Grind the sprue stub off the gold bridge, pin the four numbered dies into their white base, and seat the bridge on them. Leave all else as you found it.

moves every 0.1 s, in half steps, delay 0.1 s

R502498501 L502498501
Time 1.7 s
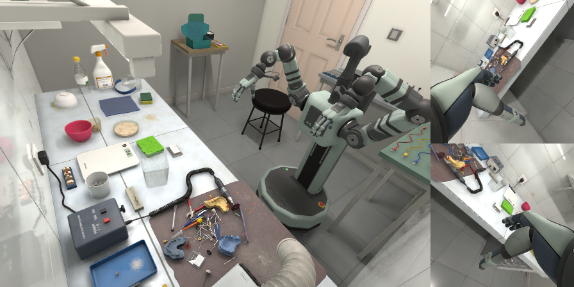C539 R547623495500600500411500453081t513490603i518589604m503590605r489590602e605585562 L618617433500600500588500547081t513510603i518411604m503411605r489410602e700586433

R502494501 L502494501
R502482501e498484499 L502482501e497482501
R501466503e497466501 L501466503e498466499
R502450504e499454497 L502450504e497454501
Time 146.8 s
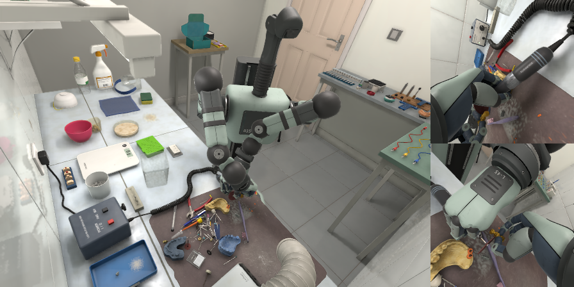C539 R542664382493600499584506554000t516529590i517545592m505538553r492537547e503573417 L532672391516595474588498548000t513464603i519456604m505460603r492464547e600582417

R506498499
hold
hold
hold
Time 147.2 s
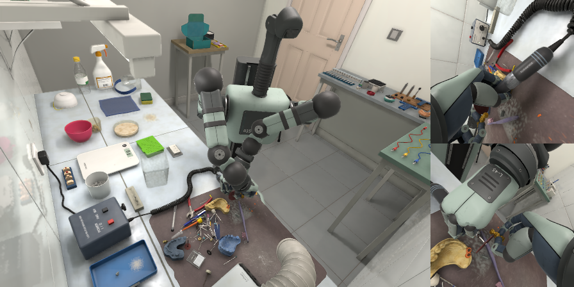C539 R542664381493600499584506554000t516529590i517544592m505538553r492537547e503573417 L532672391516595474588498548000t513464603i519456604m505460603r492464547e600582417

hold
R502498501
hold
hold
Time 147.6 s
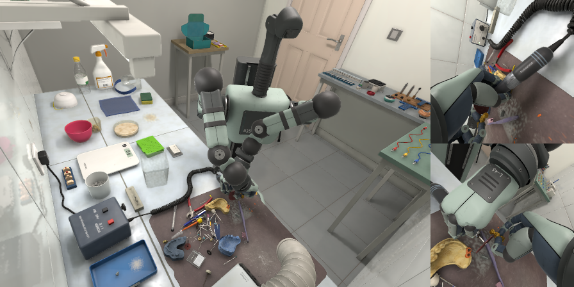C539 R542664381493600499584506554000t516529590i517544592m505538553r492537547e503573417 L532672391516595474588498548000t513464603i519456604m505460603r492464547e600582417

hold
hold
hold
hold
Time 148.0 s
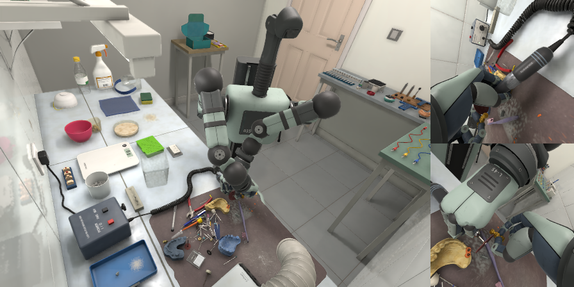C539 R542664381493600499584506554000t516529590i517544592m505538553r492537547e503573417 L532672391516595474588498548000t513464603i519456604m505460603r492464547e600582417

hold
hold
hold
hold
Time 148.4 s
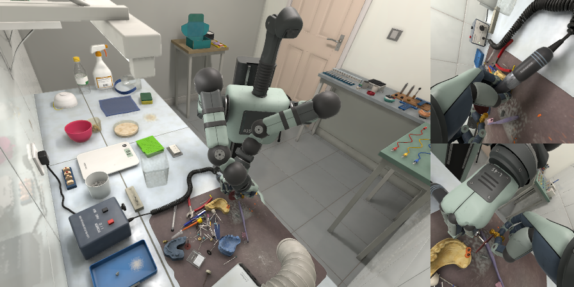C539 R542664381493600499584506554000t516529590i517544592m505538553r492537547e503573417 L532672391516595474588498548000t513464603i519456604m505460603r492464547e600582417

hold
hold
hold
hold
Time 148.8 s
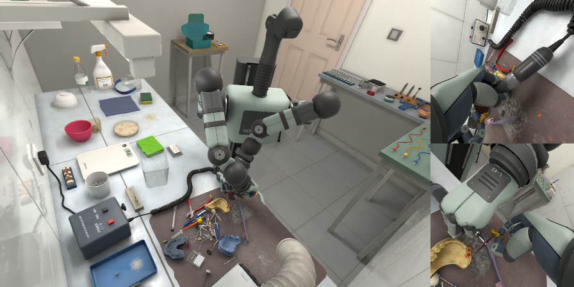C539 R542664381493600499584506554000t516529590i517544592m505538553r492537547e503573417 L532672391516595474588498548000t513464603i519456604m505460603r492464547e600582417

hold
hold
hold
hold
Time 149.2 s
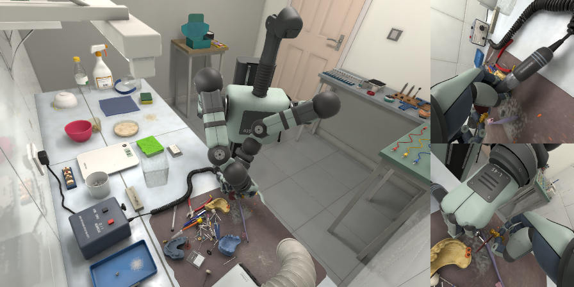C539 R542664381493600499584506554000t516529590i517544592m505538553r492537547e503573417 L532672391516595474588498548000t513464603i519456604m505460603r492464547e600582417

hold
hold
hold
hold
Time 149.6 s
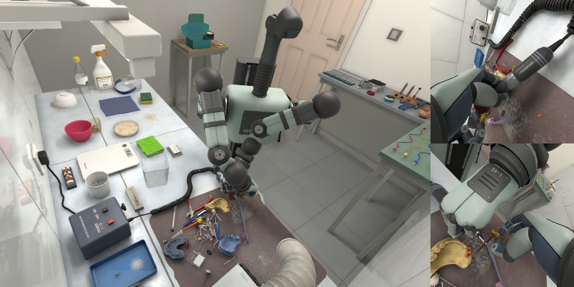C539 R542664381493600499584506554000t516529590i517544592m505538553r492537547e503573417 L532672391516595474588498548000t513464603i519456604m505460603r492464547e600582417

hold
R501498503
R499500504
hold
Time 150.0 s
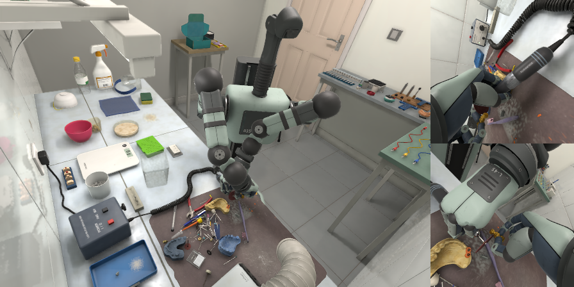C539 R542664381493600499584506554000t516529590i517544592m505538553r492537547e503573417 L532672391516595474588498548000t513464603i519456604m505460603r492464547e600582417

R501498503
hold
hold
hold
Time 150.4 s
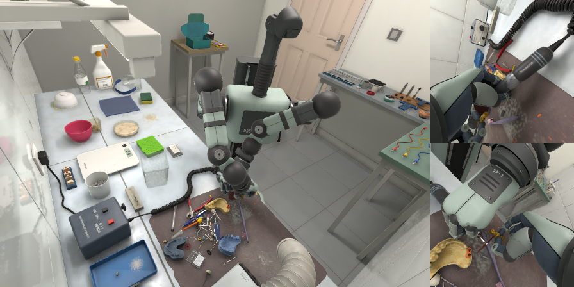C539 R542664381493600499584506554000t516529590i517544592m505538553r492537547e503573417 L532672391516595474588498548000t513464603i519456604m505460603r492464547e600582417

hold
hold
R501500503
hold
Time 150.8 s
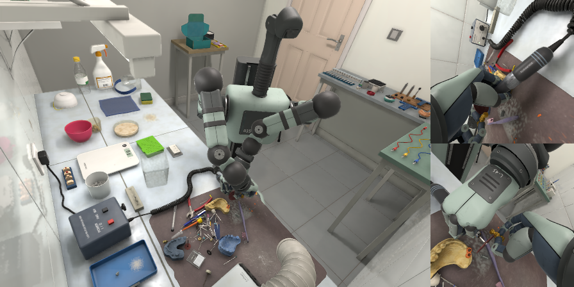C539 R542664381493600499584506554000t516529590i517544592m505538553r492537547e503573417 L532672391516595474588498548000t513464603i519456604m505460603r492464547e600582417

hold
R501498503
hold
hold
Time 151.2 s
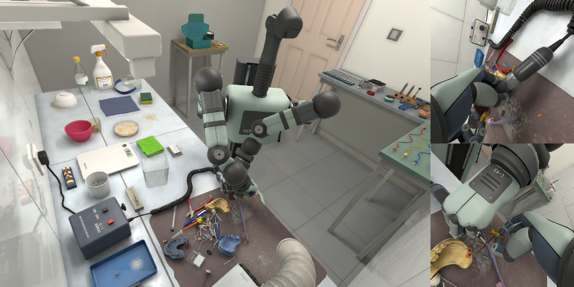C539 R542664381493600499584506554000t516529590i517544592m505538553r492537547e503573417 L532672391516595474588498548000t513464603i519456604m505460603r492464547e600582417

hold
hold
hold
hold
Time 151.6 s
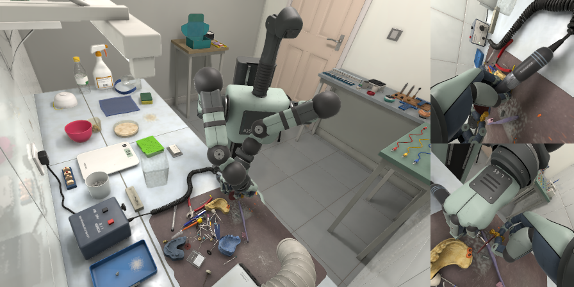C539 R542664381493600499584506554000t516529590i517544592m505538553r492537547e503573417 L532672391516595474588498548000t513464603i519456604m505460603r492464547e600582417

hold
R501500503
hold
hold
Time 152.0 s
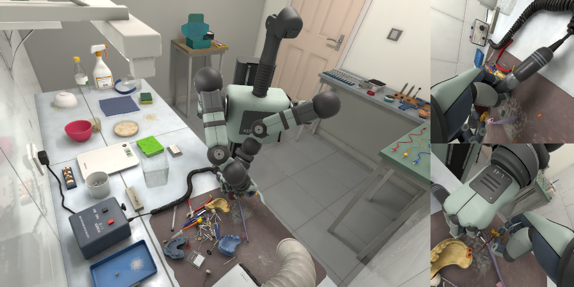C539 R542664381493600499584506554000t516529590i517544592m505538553r492537547e503573417 L532672391516595474588498548000t513464603i519456604m505460603r492464547e600582417

R501498503
hold
hold
hold
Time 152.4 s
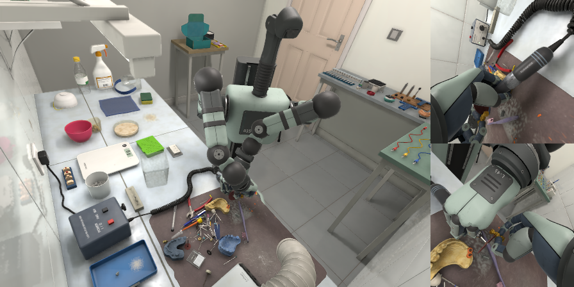C539 R542664382493600499584506554000t516529590i517544592m505538553r492537547e503573417 L532672391516595474588498548000t513464603i519456604m505460603r492464547e600582417

hold
hold
hold
hold
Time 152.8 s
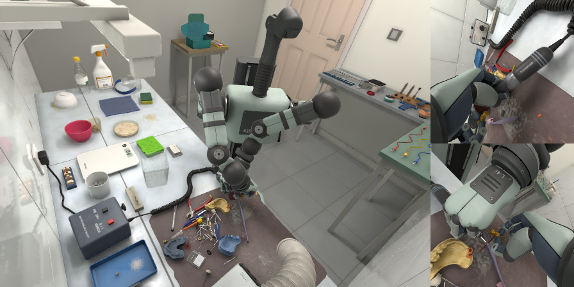C539 R542664382493600499584506554000t516529590i517544592m505538553r492537547e503573417 L532672391516595474588498548000t513464603i519456604m505460603r492464547e600582417

hold
hold
hold
Rt501506496i500495498
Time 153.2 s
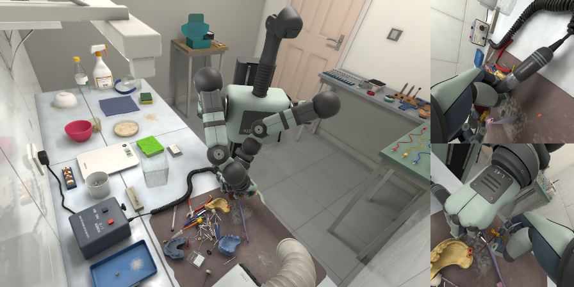C539 R542664382493600499584506554000t516529590i517544592m505538553r492537547e503573417 L532672391516595474588498548000t513464603i519456604m505460603r492464547e600582417

hold
hold
hold
hold
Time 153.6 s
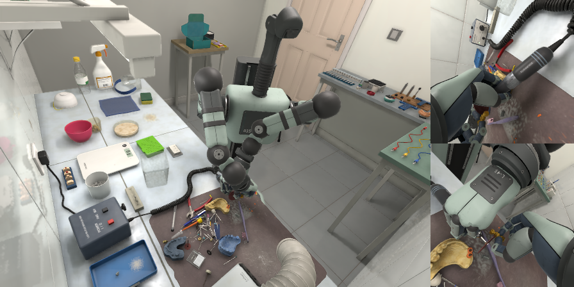C539 R542664382493600499584506554000t515529590i516544592m505538553r492537547e503573417 L532672391516595474588498548000t513464603i519456604m505460603r492464547e600582417

hold
R501498503
hold
hold
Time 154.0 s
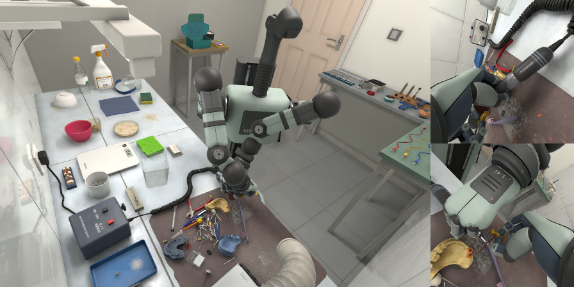C539 R542664382493600499584506554000t515529590i516544592m505538553r492537547e503573417 L532672391516595474588498548000t513464603i519456604m505460603r492464547e600582417

R501500503
hold
hold
hold
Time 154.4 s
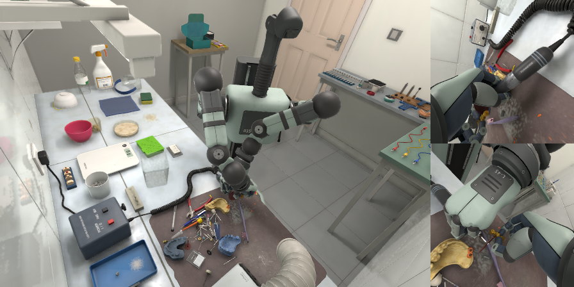C539 R542664382493600499584506554000t515529590i516544592m505538553r492537547e503573417 L532672391516595474588498548000t513464603i519456604m505460603r492464547e600582417

R502498504
hold
hold
hold
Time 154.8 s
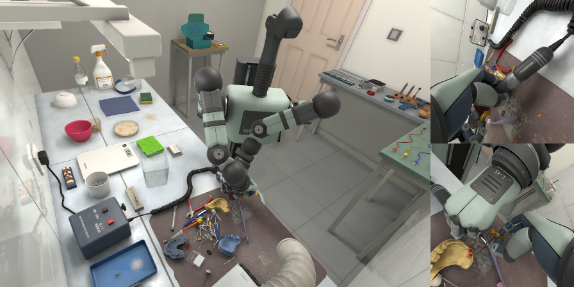C539 R542664382493600499584506554000t515529590i516544592m505538553r492537547e503573417 L532672391516595474588498548000t513464603i519456604m505460603r492464547e600582417

hold
hold
hold
hold
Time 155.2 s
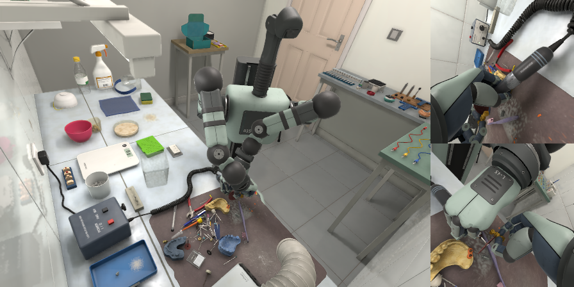C539 R542664382493600499584506554000t515529590i516544593m505538553r492537547e503573417 L532672391516595474588498548000t513464603i519456604m505460603r492464547e600582417

hold
hold
hold
hold
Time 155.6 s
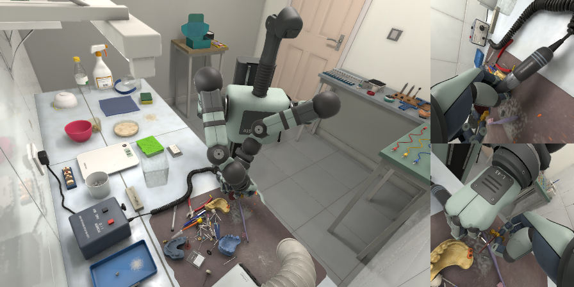C539 R542664382493600499584506554000t515529590i516544593m505538553r492537547e503573417 L532672391516595474588498548000t513464603i519456604m505460603r492464547e600582417

hold
R502498501
R504498501
R506498499
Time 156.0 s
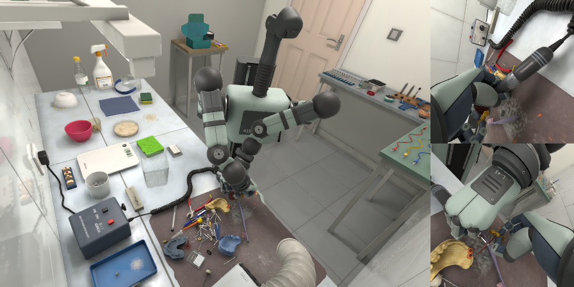C539 R542664382493600499584506554000t515529590i516544593m505538553r492537547e503573417 L532672391516595474588498548000t513464603i519456604m505460603r492464547e600582417

R506498499
hold
hold
hold
